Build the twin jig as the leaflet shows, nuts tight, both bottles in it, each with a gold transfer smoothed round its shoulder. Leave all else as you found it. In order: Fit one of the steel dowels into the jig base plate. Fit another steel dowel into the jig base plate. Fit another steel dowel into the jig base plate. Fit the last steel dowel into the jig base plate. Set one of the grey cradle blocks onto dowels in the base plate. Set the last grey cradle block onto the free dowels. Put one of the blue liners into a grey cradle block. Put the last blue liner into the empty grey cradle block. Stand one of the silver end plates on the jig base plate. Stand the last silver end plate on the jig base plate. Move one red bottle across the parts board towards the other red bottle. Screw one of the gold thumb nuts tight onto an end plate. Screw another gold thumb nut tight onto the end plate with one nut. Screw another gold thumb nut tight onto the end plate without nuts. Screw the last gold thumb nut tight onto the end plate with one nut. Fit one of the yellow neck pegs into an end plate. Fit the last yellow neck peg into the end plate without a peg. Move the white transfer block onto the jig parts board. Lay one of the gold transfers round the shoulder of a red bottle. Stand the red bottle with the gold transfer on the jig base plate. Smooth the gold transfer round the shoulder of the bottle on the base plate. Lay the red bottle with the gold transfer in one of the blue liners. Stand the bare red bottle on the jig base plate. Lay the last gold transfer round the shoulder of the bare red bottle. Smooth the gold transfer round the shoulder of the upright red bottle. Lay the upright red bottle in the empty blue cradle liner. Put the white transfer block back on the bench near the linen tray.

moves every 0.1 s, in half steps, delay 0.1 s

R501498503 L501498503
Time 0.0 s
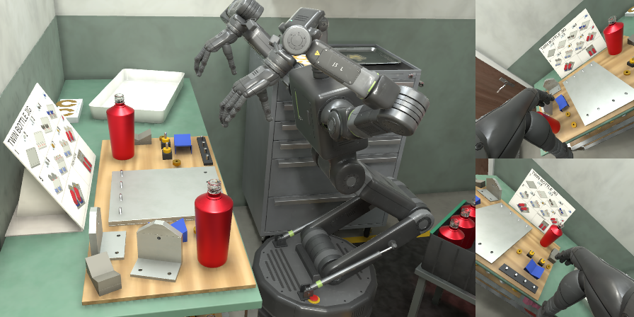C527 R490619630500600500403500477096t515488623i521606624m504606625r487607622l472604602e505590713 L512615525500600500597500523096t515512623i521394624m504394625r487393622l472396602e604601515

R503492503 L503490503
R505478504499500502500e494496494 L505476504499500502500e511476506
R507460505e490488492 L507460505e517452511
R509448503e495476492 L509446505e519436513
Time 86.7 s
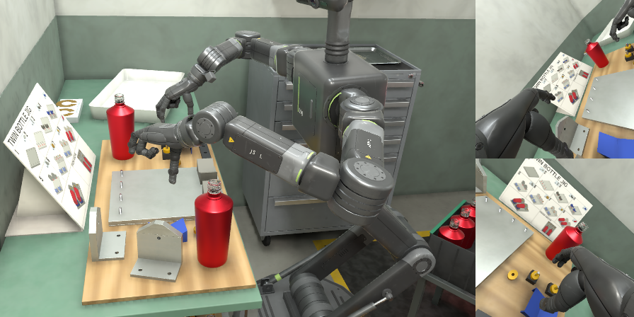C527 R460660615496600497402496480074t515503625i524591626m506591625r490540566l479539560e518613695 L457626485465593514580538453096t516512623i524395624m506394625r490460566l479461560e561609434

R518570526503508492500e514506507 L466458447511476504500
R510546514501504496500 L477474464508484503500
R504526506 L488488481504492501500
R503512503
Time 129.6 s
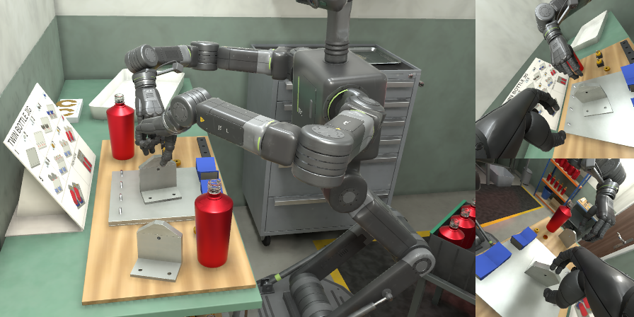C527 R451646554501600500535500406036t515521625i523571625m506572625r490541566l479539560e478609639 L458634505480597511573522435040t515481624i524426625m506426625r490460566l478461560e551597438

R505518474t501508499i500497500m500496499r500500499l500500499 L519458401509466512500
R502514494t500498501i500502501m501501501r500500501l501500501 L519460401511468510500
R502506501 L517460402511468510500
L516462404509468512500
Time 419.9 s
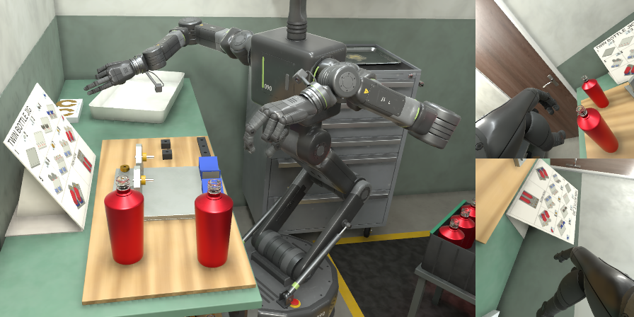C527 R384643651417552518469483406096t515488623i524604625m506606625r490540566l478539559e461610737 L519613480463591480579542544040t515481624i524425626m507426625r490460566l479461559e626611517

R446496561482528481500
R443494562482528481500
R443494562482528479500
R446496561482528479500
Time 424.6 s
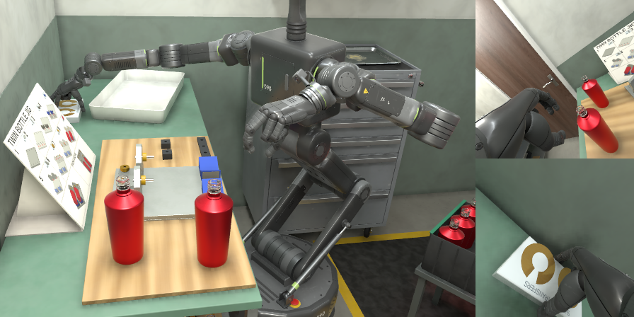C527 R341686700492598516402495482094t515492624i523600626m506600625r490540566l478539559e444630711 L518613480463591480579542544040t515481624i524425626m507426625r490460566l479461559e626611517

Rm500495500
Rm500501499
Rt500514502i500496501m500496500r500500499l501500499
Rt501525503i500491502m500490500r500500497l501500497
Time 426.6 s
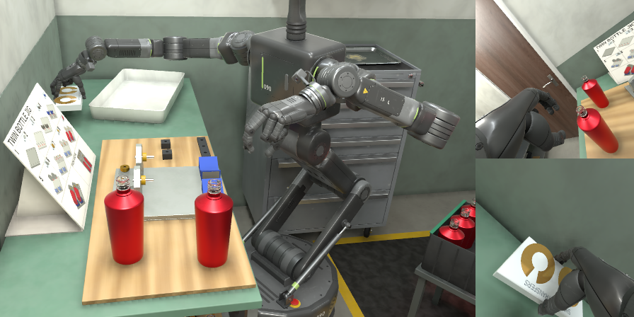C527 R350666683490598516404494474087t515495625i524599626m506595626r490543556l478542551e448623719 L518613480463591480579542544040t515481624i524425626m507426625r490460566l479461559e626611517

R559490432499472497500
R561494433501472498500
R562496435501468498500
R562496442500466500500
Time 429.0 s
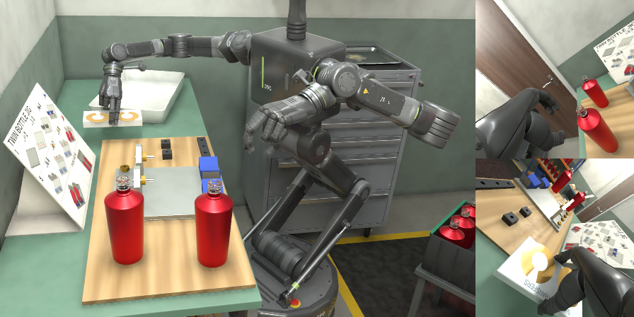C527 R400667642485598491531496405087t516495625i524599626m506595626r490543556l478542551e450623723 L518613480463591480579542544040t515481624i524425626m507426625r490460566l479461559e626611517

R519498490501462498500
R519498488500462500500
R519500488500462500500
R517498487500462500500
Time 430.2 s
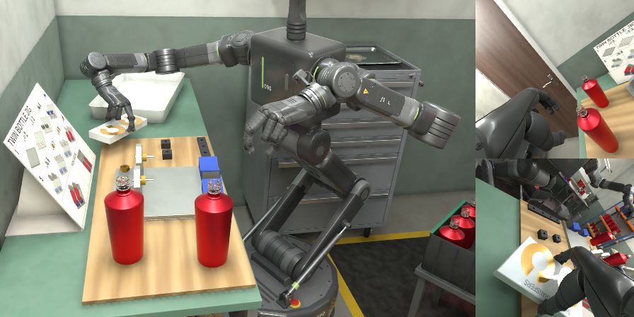C527 R408670629497598482592496461087t516495625i524599626m506595626r490543556l478542551e439632695 L518613480463591480579542544040t515481624i524425626m507426625r490460566l479461559e626611517

R506502472500462500500e485494441
R506500472500462500500e489490443
R506506470500464500500e490486441
R505512470501464503500e490482439
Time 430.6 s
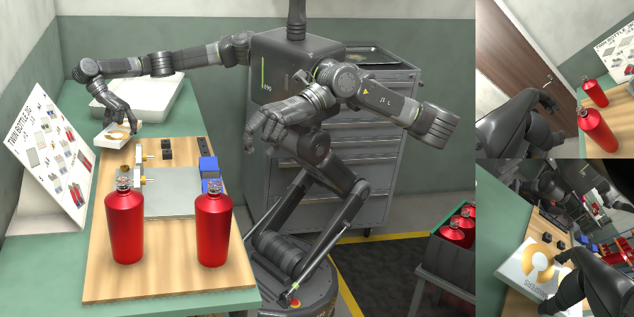C527 R409672622503598482599495488087t515495625i523599626m506595626r490543556l478542551e436630683 L518613480463591480579542544040t515481624i524425626m507426625r490460566l479461559e626611517

R502520471501468503500e492484440
R500524470500472500500e496488441
R500522477500478500500e500496447
R500518483500484500500e502500458
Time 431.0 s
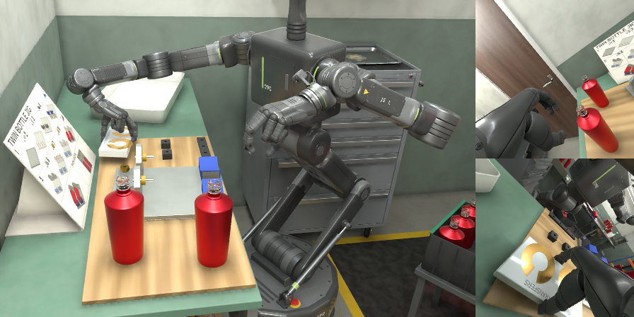C527 R409678616506598484600495509087t515495625i523599626m506595626r490543556l478542551e436628670 L518613480463591480579542544040t515481624i524425626m507426625r490460566l479461559e626611517

R499508491499490502500
R501504498
R500498500
R502496501500500500500
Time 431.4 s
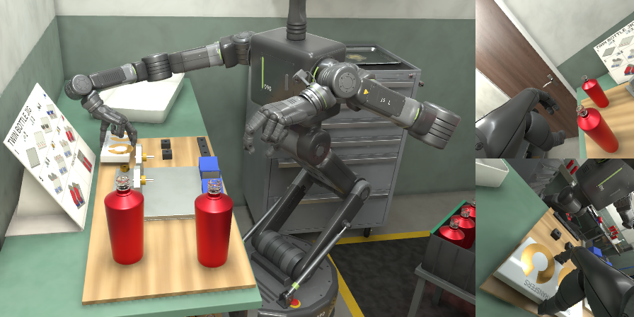C527 R409680614506599484599496513087t515495625i523599626m506595626r490543556l478542551e436628667 L518613480463591480579542544040t515481624i524425626m507426625r490460566l479461559e626611517

hold
hold
R501496503
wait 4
R501496504
hold
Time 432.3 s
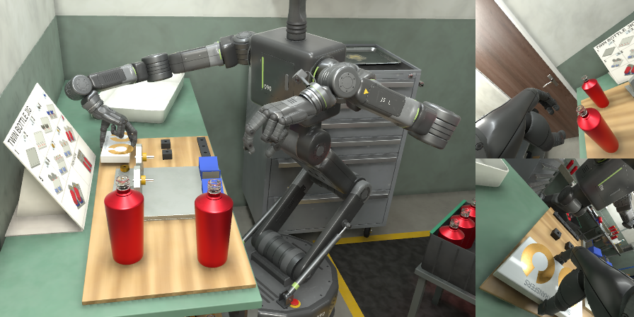C527 R409680614506599484599496513087t515495625i523599626m506595626r490543556l478542551e436628667 L518613480463591480579542544040t515481624i524425626m507426625r490460566l479461559e626611517

hold
hold
R501502503501500498500
R502508501
R500510500503500499500
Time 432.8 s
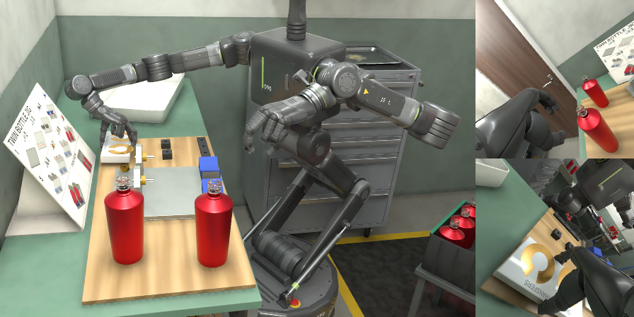C527 R409681615507599484599495513087t515495625i523599626m506595626r490543556l478542551e436629666 L518613480463591480579542544040t515481624i524425626m507426625r490460566l479461559e626611517

R500508500503500499500
hold
R501500503
hold
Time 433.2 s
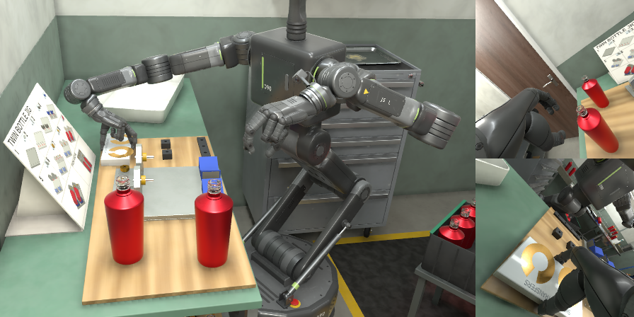C527 R409682614508599486599494513087t515495625i523599626m506595626r490543556l478542551e437629664 L518613480463591480579542544040t515481624i524425626m507426625r490460566l479461559e626611517

hold
Rt500515502i500495501m500493500
Rt500501500i500501500m500500501
R499498502t500499500m500501500
R499494504t500499500i500502499m500502500
R500478506t500499500m500502499
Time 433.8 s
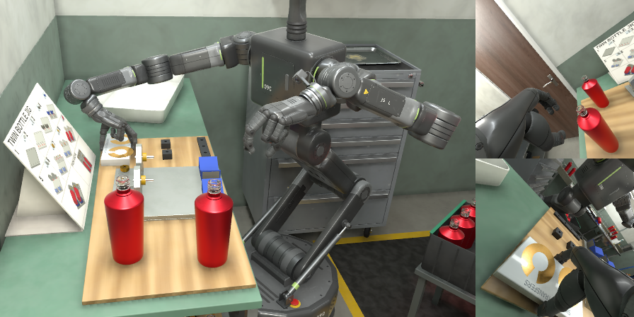C527 R409682614508599486599494513092t515492624i523600626m506597626r490543556l478542550e436629664 L518613480463591480579542544040t515481624i524425626m507426625r490460566l479461559e626611517

R499464508t500499500m500503500
R497458508t500496499i500505499m500508500r500499504l500498503
R497464508i501507498e494476504
R499478504i501507498m500505499r500498507l501498506e495480502
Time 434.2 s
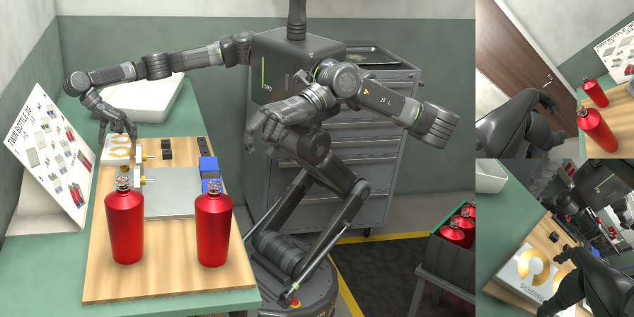C527 R408675616508599486599494513096t515489623i523601626m506604626r490542559l478540553e436626667 L518613480463591480579542544040t515481624i524425626m507426625r490460566l479461559e626610517

Rr500500504l500500504
R501498503i500503499r500501503l500500502
Rr500500502l500500502
hold
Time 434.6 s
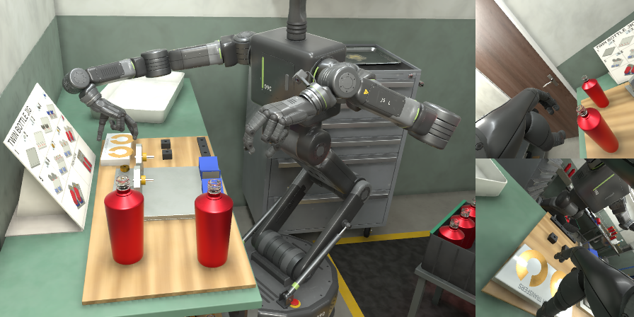C527 R408674616508599486599494513096t515488623i524606624m506606625r490542564l478540557e435624667 L518613480463591480579542544040t515481624i524425626m507426625r490460566l479461559e626611517

hold
Rr500499501l500500501 Le496508499
Le492518497
Rr500499501 Le489522496
Rl501500501 Le489524496
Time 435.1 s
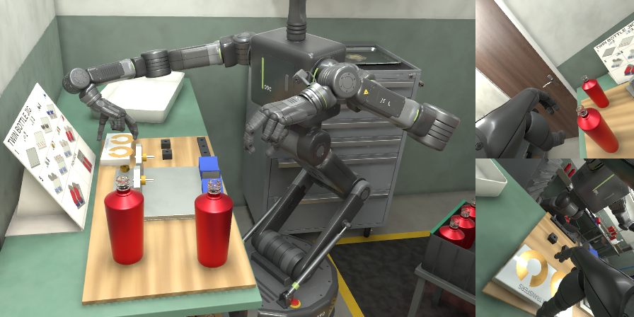C527 R408674616508599486599494513096t515488623i524606624m506606625r490540565l478540559e435624667 L518613480463591480579542544040t515481624i524425626m507426625r490460566l479461559e624613516

Le487526495
Rl501499501 Le481534493
Le475542493
Le469548493
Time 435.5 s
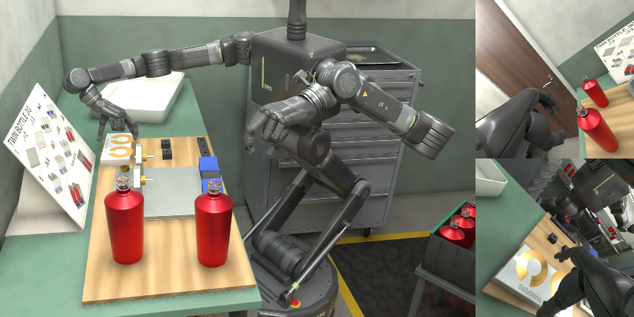C527 R408674616508599486599494513096t515488623i524606624m506606625r490540566l479539560e435624667 L518613480463591480579542544040t515481624i524425626m507426625r490460566l479461559e621620515

Le462554493
Le466544494
hold
hold
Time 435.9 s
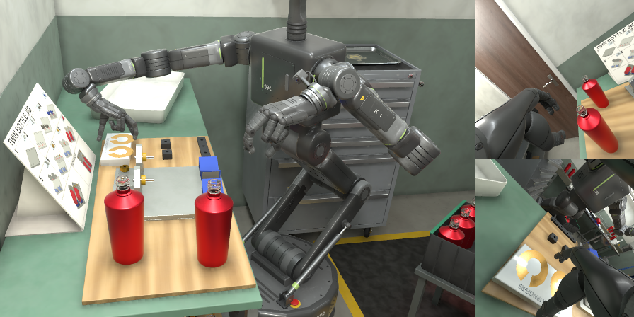C527 R408674616508599486599494513096t515488623i524606624m506606625r490540566l479539560e435625667 L518613480463591480579542544040t515481624i524425626m507426625r490460566l479461559e615628514

hold
hold
hold
Rm500498500
Ri497500500m499480499
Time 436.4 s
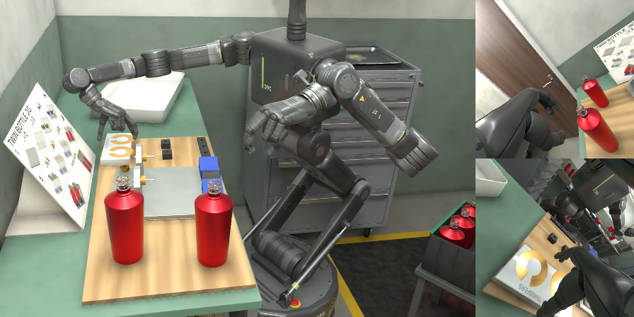C527 R408674616508599486599494513096t515488623i524606624m506606625r490540566l479539560e435625667 L518613480463591480579542544040t515481624i524425626m507426625r490460566l479461559e615628514

Ri494500500m499456486
Ri493500500m500446463
Ri494500500m501461457
Ri497500500m501483469
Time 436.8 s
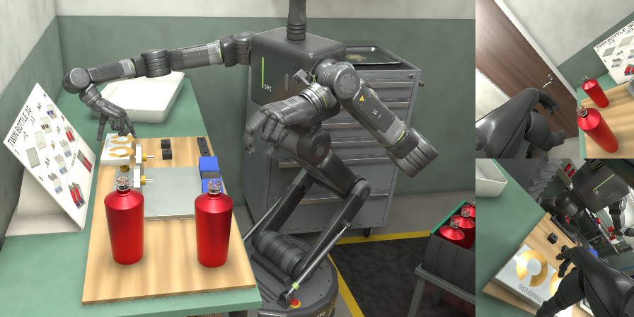C527 R408674616508599486599494513074t515488623i516605624m505547591r490540566l479539560e435625667 L518613480463591480579542544040t515481624i524425626m507426625r490460566l479461559e615628514

hold
Rm500499494
Ri500499500m500500496
R502494505500504500500t500506501i500495501 L504500506497502501500
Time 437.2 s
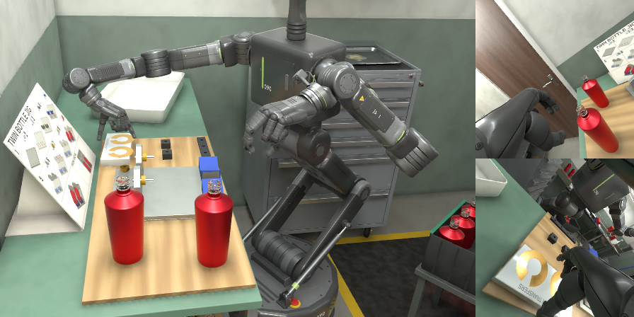C527 R408674616508599486599494513071t515488623i515604624m506543576r490540566l479539560e435625667 L518613480463591480579542544040t515481624i524425626m507426625r490460566l479461559e615628514

R504488506500512500500t500511501i500490501 L508504513494506500500
R507480509498524499500t500511501i500490500 L513510522487510500500
R510476512498532499500t500512500 L518512528480516501500
R509476510498536499500t500512500i500492499 L522516533478520501500
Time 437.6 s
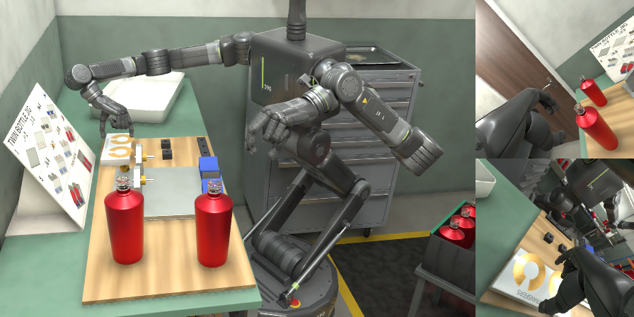C527 R409671617505599484600494498051t515501624i515591626m506543575r490540566l479539560e435625675 L521615483461589475582546534040t515481624i524425626m507426625r490460566l479461559e622628517

R507482505498538499500t500512500i500489500 L523520536477520500500
R503486499499540497500t500512500i500488500 L522522533477520500500
R501488496497540497500t500511500i500488500 L523522532477520500500
R501488496496540499500t500510500i500488500e505498544 L524520534478520501500
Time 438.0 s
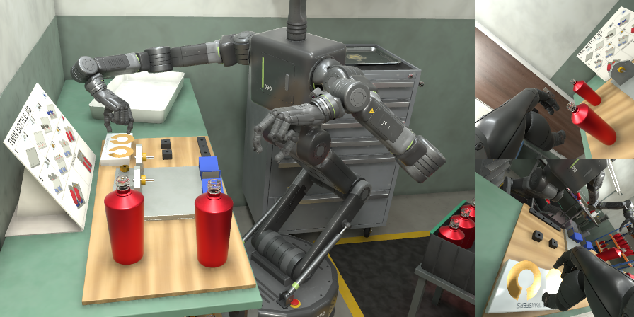C527 R410668617502598482595493470029t515516624i515577626m506543575r490540566l479539560e436626685 L525620489456583466585550513040t515481624i524425626m507426625r490460566l479461559e625640524

R503486499496538499500t500509500i500488500e506496547 L526520535478520501500
R503488499498538499500t500509500i500490500e509498546 L526520535477520500500
R503488497498538499500t500509500e510500544 L524522532477520500500
R501486496496540499500t501506499i501491498m500500499l500500499 L523520532477520500500
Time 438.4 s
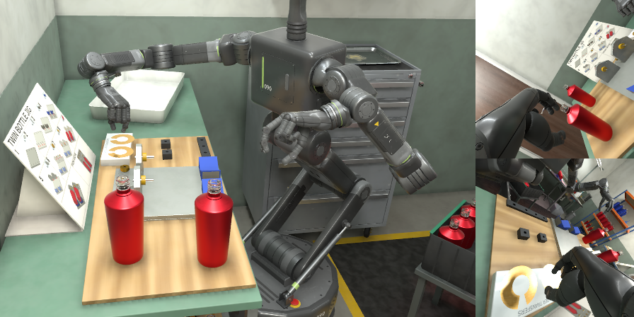C527 R410665616497598481583492444012t515527625i515564626m506543575r490540566l479539560e437625694 L530624496450577459585551492040t515481624i524425626m507426625r490460566l479461559e626653532

R501488496496540499500t503526490i505472488m500500497r500501498l500500498 L524522532477520500500
R503488497496538499500t500501500i500499500m500501500r500501500l500501500 L524522534477520500500
R503488497496538499500t501514495i502490496m500500499r500500499l500500499 L523520532477520500500
R501488496496538499500t499492503i498512504m500500502r500500501l500500501 L523520532477520500500
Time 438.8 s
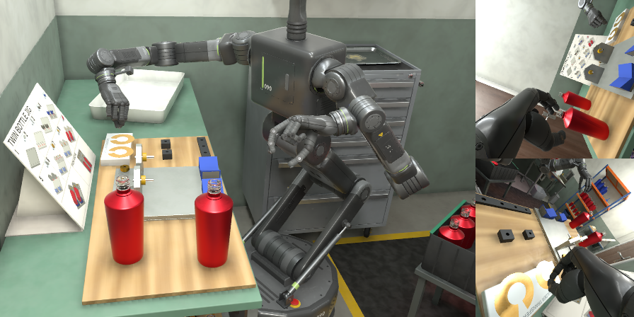C527 R410663615493598481563490423000t516538622i517552622m506544573r490541565l479539559e440625703 L535629503443569454582548471040t515481624i524425626m507426625r490460566l479461559e627662541

R502488494496538499500m500500501 L523522532477520500500
R502488494496538499500 L523522532477520500500
R502490494494538498500i499504501 L525522530477520498500
R505490493492538497500t500499500 L523520530477520498500
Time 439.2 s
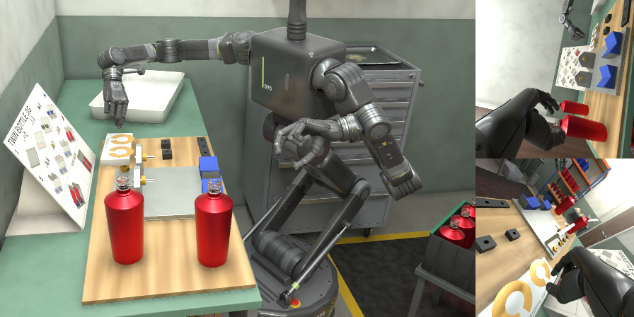C527 R411661614488597481539487409007t515531624i516562625m506544574r490540566l479539560e442624710 L540633510437560452577542451040t515481624i524425626m507426625r490460566l479461559e627669551

R505492493490538498500 L523522530477522500500
R505494493485536499500e517486536 L523522530478522501500
R505494491484536498500 L523522530478520501500
R503494491484536498500 L523522530477520500500
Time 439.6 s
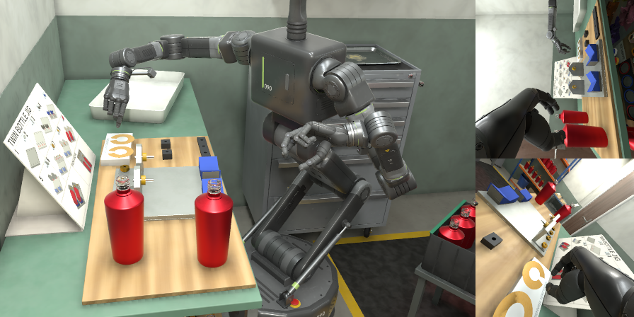C527 R411659612483595475513477403007t515531624i515562625m506544574r490540566l479539560e446621717 L544637516429552452568532434040t515481624i524425626m507426625r490460566l479461559e627674560

R505496491484536498500 L523522530477520500500
R505496491481536499500 L521522529477520500500
R506496489481534499500 L521522529477520500500
R506496489484534498500 L522522527477520500500
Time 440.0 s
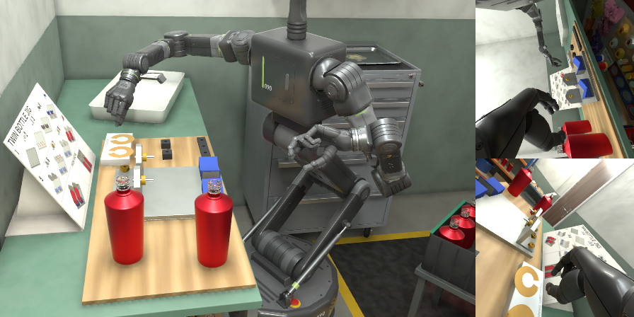C527 R412659610477592468488465407007t515531624i515562625m506544574r490540566l479539560e448620721 L549642523422543455557519420040t515481624i524425626m507426625r490460566l479461559e627677568

R506496489484536498500 L522522527477520498500
R507494488482536498500 L522522527479520499500
R505494487482534498500 L519520524481518499500
R504496489484536498500 L517516519485516501500
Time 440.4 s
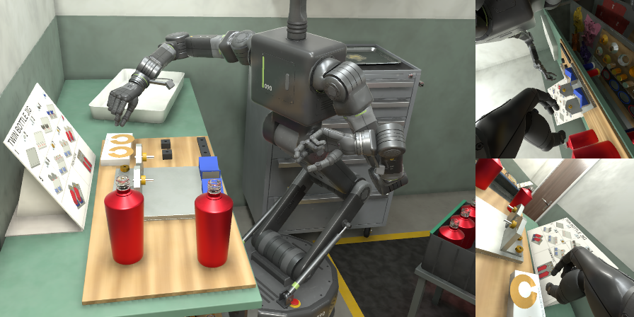C527 R414658607470588464465454418007t515531624i515562625m506544574r490540566l479539560e449624722 L554646529416536460545505411040t515481624i524425626m507426625r490460566l479461559e627679575

R502496488483536500500 L512510513487512500500
R503494486481536499500 L505506508
R504494489483534500500 L499502502498502499500
R503496491485528499500
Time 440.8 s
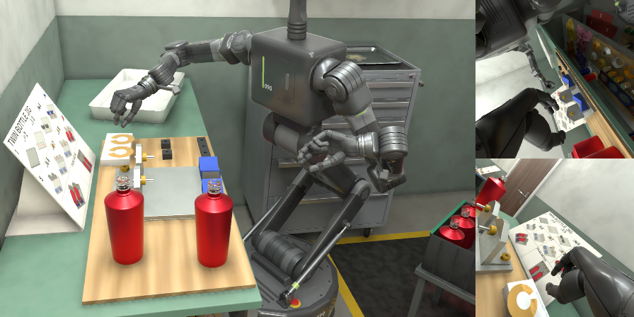C527 R415656605461584462446445436007t515531624i515562625m506544574r490540566l479539560e449632718 L555648531414534462540500408040t515481624i524425626m507426625r490460566l479461559e627679577

R501498492490522498500 L499500497
R500498494494514500500
hold
hold
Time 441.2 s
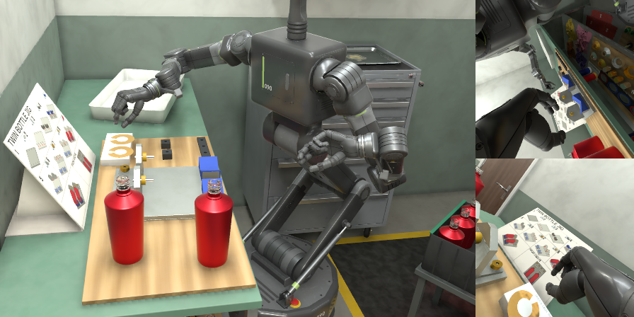C527 R415656604457582462439442446007t515531624i515562625m506544574r490540566l479539560e449637715 L555648531414534463540500408040t515481624i524425626m507426625r490460566l479461559e627679577

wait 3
R497500497 L496500499
R498502495
L497500497
R498500499
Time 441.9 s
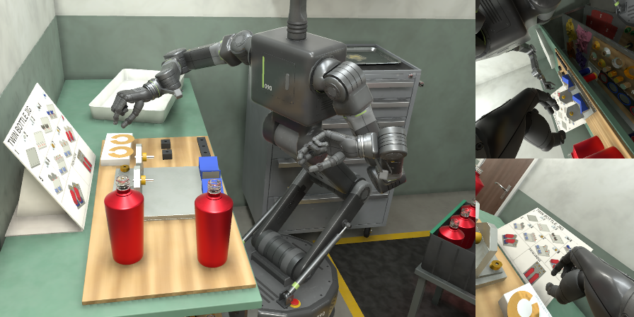C527 R415656604457582462439442445007t515531624i515562625m506544574r490540566l479539560e449637715 L555648531414534463540500408040t515481624i524425626m507426625r490460566l479461559e627679577

hold
hold
B501506494
B503516484
